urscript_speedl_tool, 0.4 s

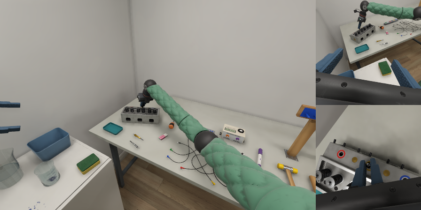R -115 548 932, -32 89 33, 88 15 46, 11. L -534 307 434, 69 39 61, 51 33 -79, 110. Camera 636, 0 51 86, 100 0 0

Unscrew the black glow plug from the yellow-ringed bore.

speedl(in_tool([0.001, 0.001, 0.001, 0.47, 0.01, -0.57]), a=5) # right
rq_move(255) # right
speedl(in_tool([0.000, 0.000, -0.001, 0.00, 0.00, 0.00]), a=5) # left
rq_move(0) # left
